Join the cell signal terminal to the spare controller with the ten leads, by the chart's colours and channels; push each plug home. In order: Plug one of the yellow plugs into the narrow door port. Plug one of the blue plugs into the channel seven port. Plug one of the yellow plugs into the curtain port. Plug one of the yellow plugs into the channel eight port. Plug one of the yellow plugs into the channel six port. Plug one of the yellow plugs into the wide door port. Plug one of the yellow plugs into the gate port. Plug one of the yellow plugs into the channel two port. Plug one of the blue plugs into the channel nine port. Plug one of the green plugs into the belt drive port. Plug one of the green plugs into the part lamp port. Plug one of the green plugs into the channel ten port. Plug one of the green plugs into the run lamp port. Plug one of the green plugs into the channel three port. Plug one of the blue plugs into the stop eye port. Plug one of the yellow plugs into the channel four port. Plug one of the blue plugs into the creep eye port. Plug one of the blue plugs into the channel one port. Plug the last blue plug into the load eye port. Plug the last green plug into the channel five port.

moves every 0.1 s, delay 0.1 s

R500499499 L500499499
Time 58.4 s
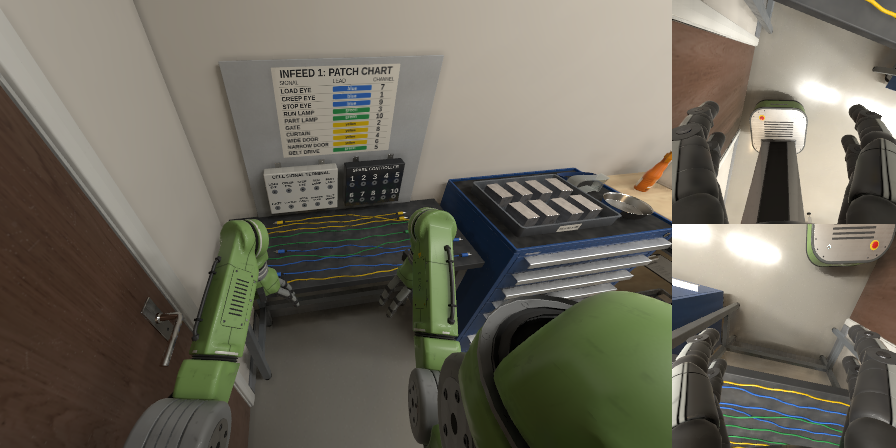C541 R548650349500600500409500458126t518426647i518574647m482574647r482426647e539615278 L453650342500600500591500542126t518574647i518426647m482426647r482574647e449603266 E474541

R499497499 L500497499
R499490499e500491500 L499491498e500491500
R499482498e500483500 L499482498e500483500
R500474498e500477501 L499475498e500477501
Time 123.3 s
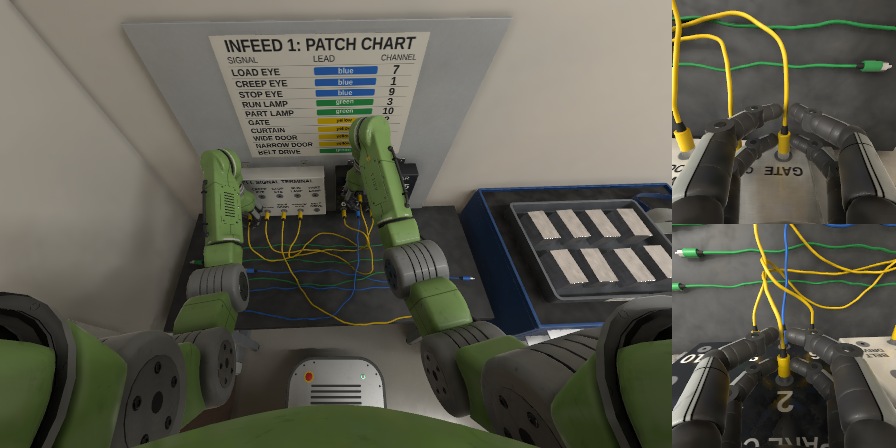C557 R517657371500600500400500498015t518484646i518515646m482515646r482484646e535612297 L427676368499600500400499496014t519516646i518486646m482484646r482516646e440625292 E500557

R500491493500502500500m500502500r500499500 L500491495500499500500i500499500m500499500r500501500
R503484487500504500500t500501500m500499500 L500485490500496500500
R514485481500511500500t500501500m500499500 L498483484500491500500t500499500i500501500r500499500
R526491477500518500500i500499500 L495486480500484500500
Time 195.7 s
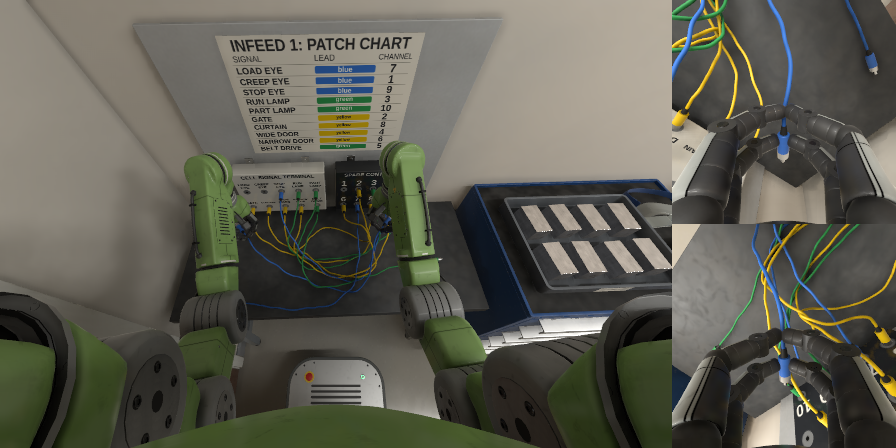C557 R530659355500600499417501556000t518492643i518505642m482511644r482489644e541623284 L431664353500600499420499440000t518507643i518494643m482489645r482511645e443622280 E500557

R463489522501474501500 L515488517501523500500
R463488521501474500500 L515489517500523500500
R463488521501474500500 L515490516500523499500
R465490521501476501500 L514490517501523499500
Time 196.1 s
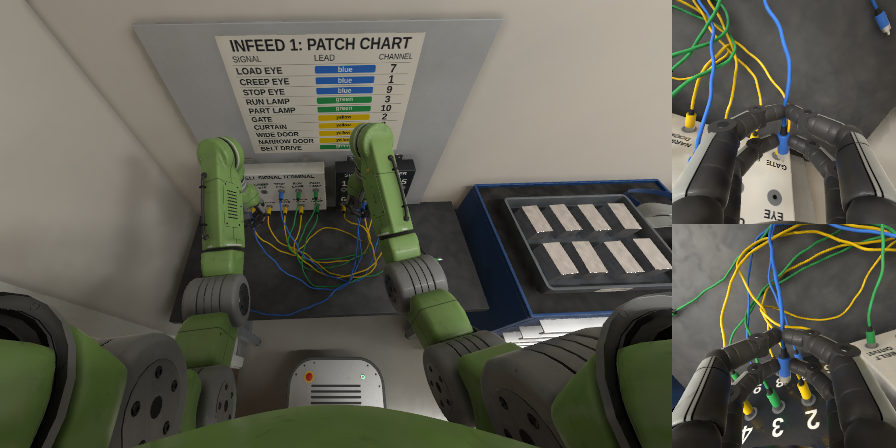C557 R514654365501600499402501521000t519492643i518505642m482511644r482489644e533616295 L437659360500600499405499469000t519507643i518495643m482489645r482511645e444617286 E500557

R473499518501480501500 L513493518501521500500
R483509514501486501500 L511497519500518500500
R493516509501491501500 L506502517500512500500
R500517505501496501500 L503505514501507500500
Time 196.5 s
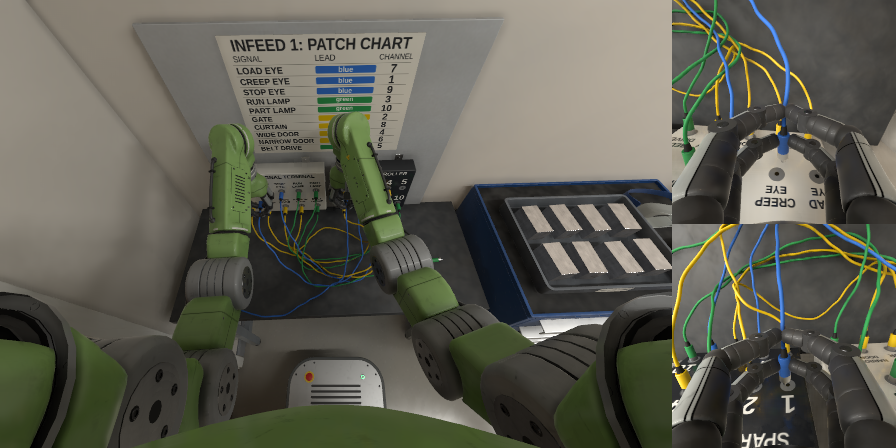C557 R506657372500600499400500499000t519492643i518505642m482511644r482489644e529614301 L441658368500600499400500495000t519507643i518495643m482489645r482511645e446613293 E500557

R502511501 L501504507
R502503499501500500500
hold
hold
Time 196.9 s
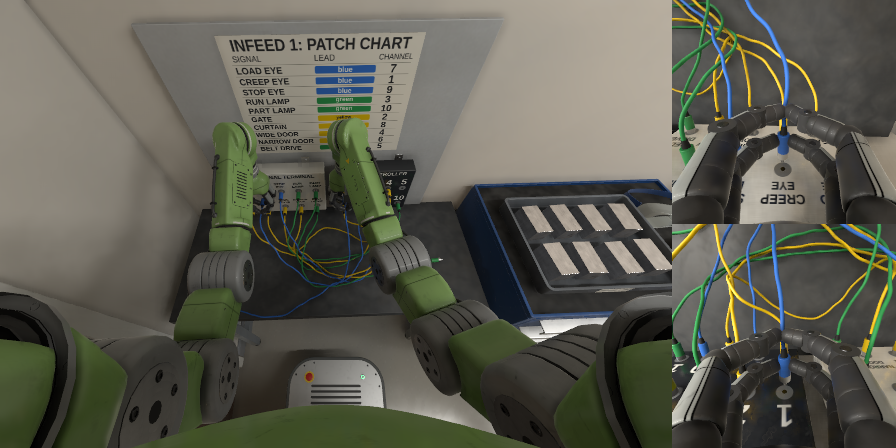C557 R506660372500600500400500497000t519492643i518505642m482511644r482489644e529615300 L441660370500600500400500497000t519506643i518495643m482489645r482511645e445614294 E500557

hold
hold
hold
R502499499 L502499499
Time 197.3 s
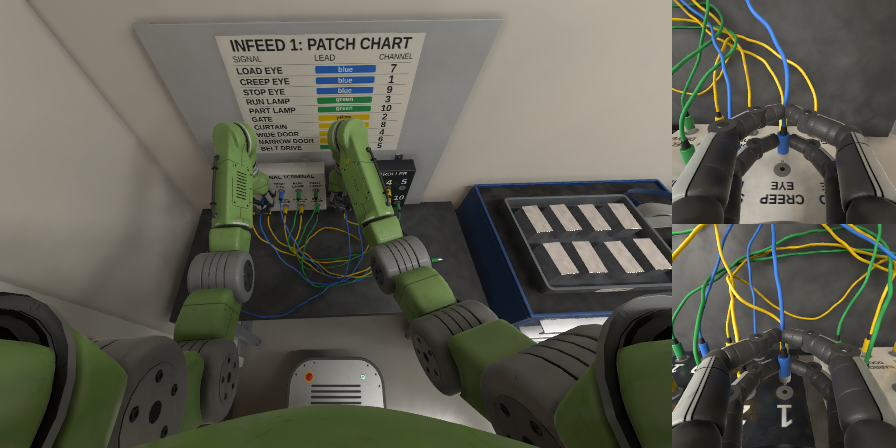C557 R506660372500600500400500497000t519492643i518505642m482511644r482489644e529615301 L441660370500600500400500497000t519506643i518495643m482489645r482511645e445614294 E500557

hold
hold
hold
R500499501500501500500 L500498501500501500500
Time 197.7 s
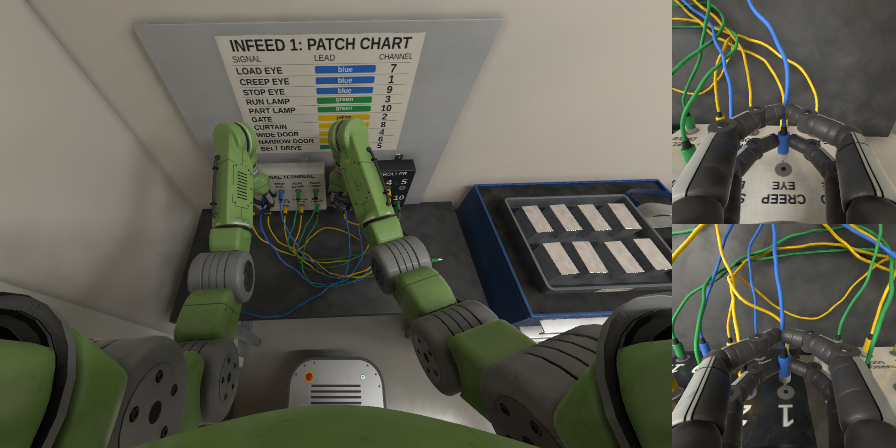C557 R506660372500600500400500497000t519492643i518505642m482511644r482489644e529615301 L441660370500600500400500497000t519506643i518495643m482489645r482511645e445614294 E500557

R500498503500502500500 L499497503
R500498504 L499498504500501500500
R500499504 L500499504
R500499504 L501499504
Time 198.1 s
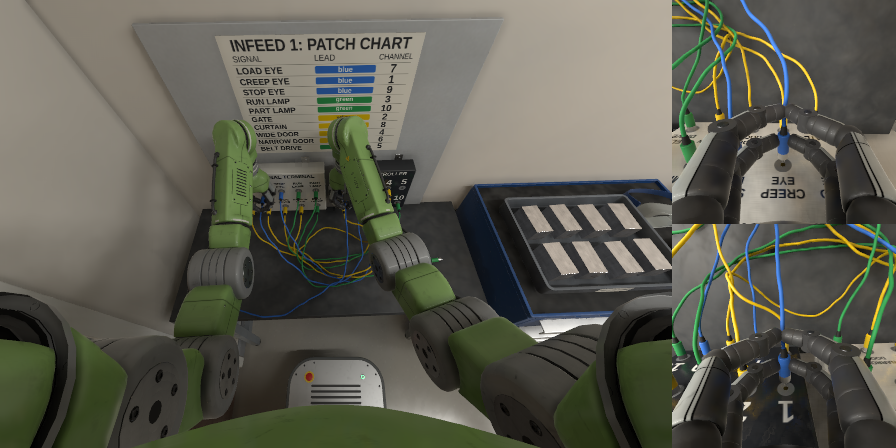C557 R506660374501600500400501499000t519492643i518505642m482511644r482489644e528614302 L441659372500600500400500498000t519506643i518495643m482489645r482511645e445613296 E500557

R501499504 L501498504
R501498504 L501499504
R501499505 L500498505r500461474
R501499507 L500498507
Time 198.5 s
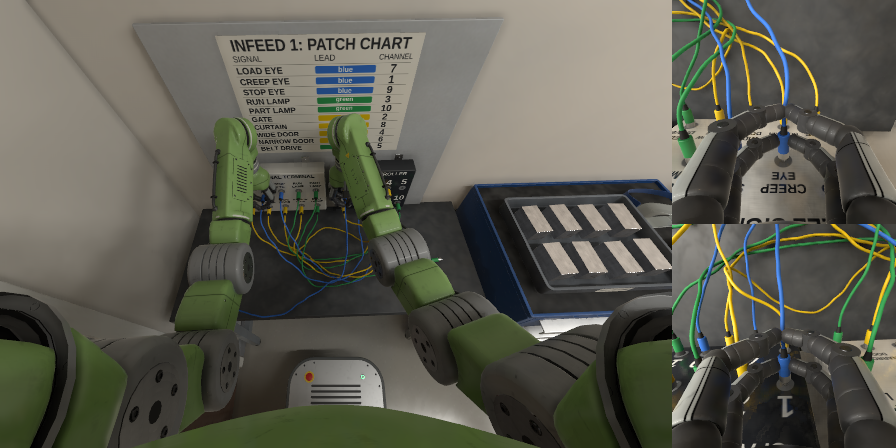C557 R506660377500600499400500499000t519492643i518505642m482511644r482489644e528613305 L441659375500600499400500498000t519506643i518495643m482489645r482511645e445612300 E500557

R501499509 L500498509
R500499510 L501498510i500531478
R500499511 L500499511
R501498511 Li500530479
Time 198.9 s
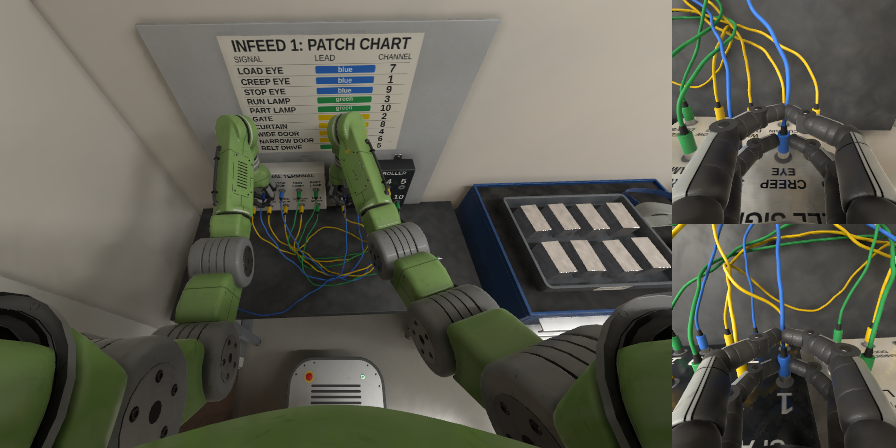C557 R506659380500600499400500499000t519492643i518505642m482511644r482489644e528611309 L441659378500600499400500498000t519505642i518496642m482489645r482511645e445611304 E500557

R501499508
R501499502 L501498502
R501499498 L501498498t500479487m500538475
R501499497 L501499497
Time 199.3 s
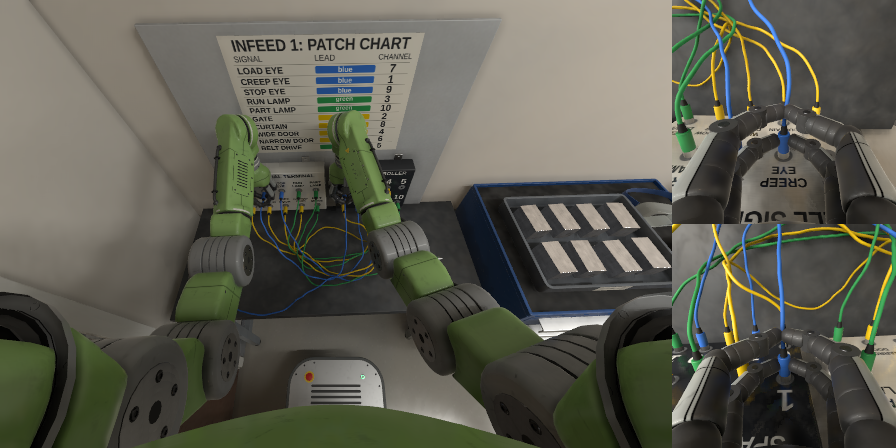C557 R506660379500600500400500499000t519492643i518505642m482511644r482489644e528611307 L441659377500600500400500498000t518505643i518495643m482489645r482512645e445611301 E500557

hold
Li500531478
hold
L501498499
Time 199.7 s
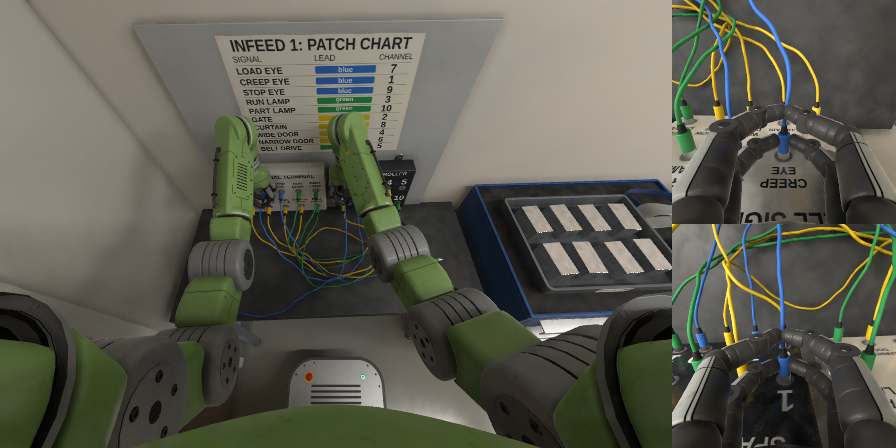C557 R506659378500600500400500499000t519492643i518505642m482511644r482489644e528612305 L441659375500600500400500498000t518505643i518495643m482489645r482512645e445612299 E500557

hold
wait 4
Rt500522487i500470480m500463477r500537476 Lt500479487r500461474
Rt500516492i500478488m500472485r500528485 Lt500486493i500522487m500529484r500470483
Rt500502499i500497499m500490496r500510496 Lt500501500i500503498m500510496r500489495
